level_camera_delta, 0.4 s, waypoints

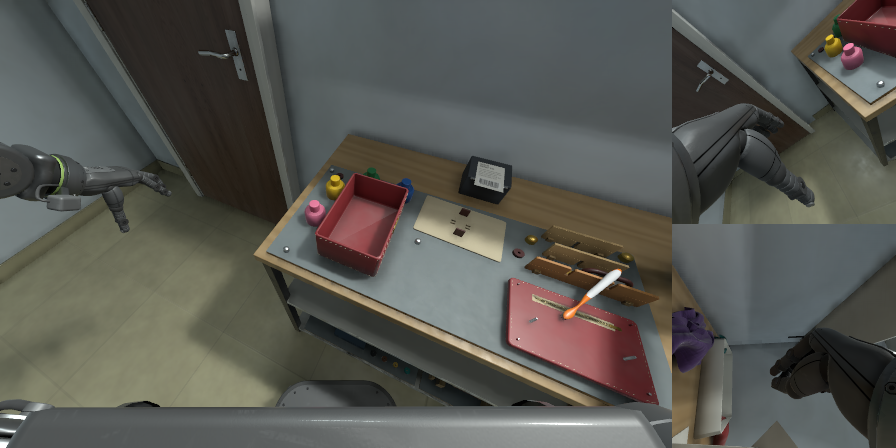R 881 338 166, 76 41 -51, 65 -55 52, 0, tips 12 31 104, 21 42 106, 5 42 106, -8 34 56, -18 33 50. L -370 352 313, 0 100 0, -34 0 -94, 81, tips 13 10 103, 18 -89 104, 3 -90 105, -11 -90 102, -24 -88 86. Base. Head 0 52. Camera 1311, 0 79 62, 100 0 0

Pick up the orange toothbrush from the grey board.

R484500509501491504518t501490500i500514500m500515500r500500500l501500500 L500500500500500500500 B500500500
